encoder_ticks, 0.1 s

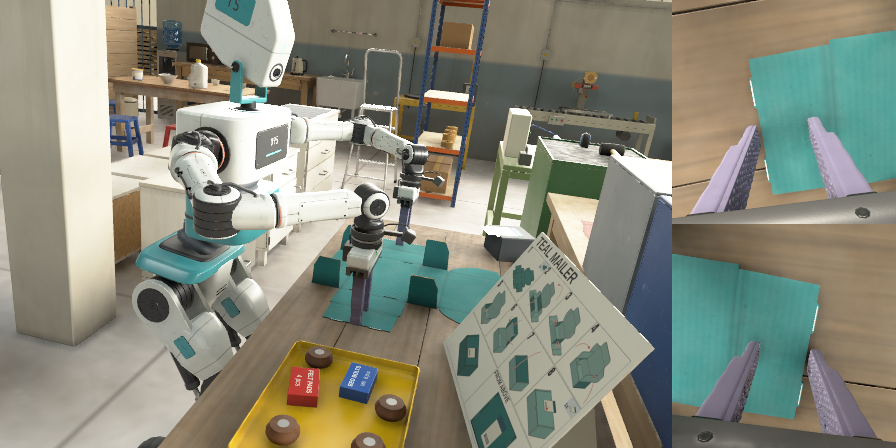R joints 80 53 -79 95 -92 90 -140, 488 -273 21, 0 8 -100, 2 -100 -8, 50. L joints 89 52 -92 98 -87 84 -133, 478 250 20, 0 -9 -100, 3 -100 9, 50. Torso joints 250. Base. Camera 717 -1333 579, -26 91 -32, 95 30 9
2956,2651,1151,3130,999,3075,456,50,3064,2643,1001,3163,1057,3003,535,50,250,0,0,2048

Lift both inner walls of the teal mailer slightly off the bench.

2958,2650,1132,3125,998,3056,454,50,3053,2643,997,3162,1050,2991,534,50,252,0,0,2048
